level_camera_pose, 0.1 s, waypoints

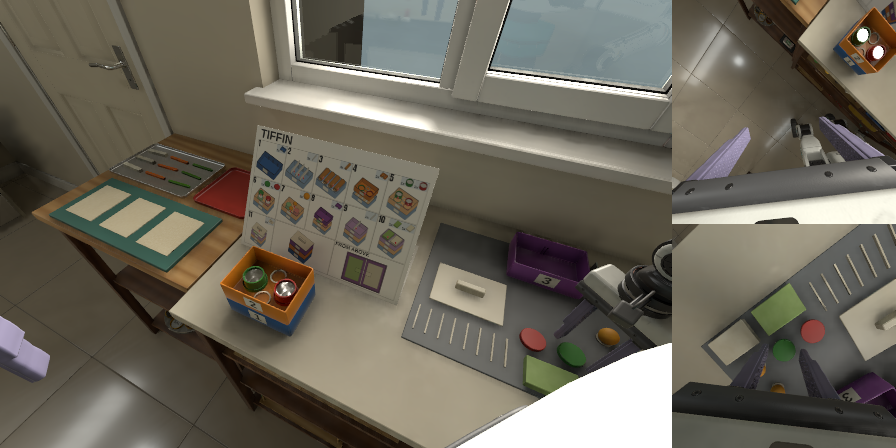R 443 544 236, 0 100 0, -35 0 94, 57. L -348 290 83, 0 100 0, 91 0 41, 128. Base. Head -24 44. Camera 585, 0 69 72, 100 0 0
R611636309500600500465500594057 L413573271500600500591500541128 B500500500 E500500

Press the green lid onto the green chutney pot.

R611640309500600500466500594057 E501500
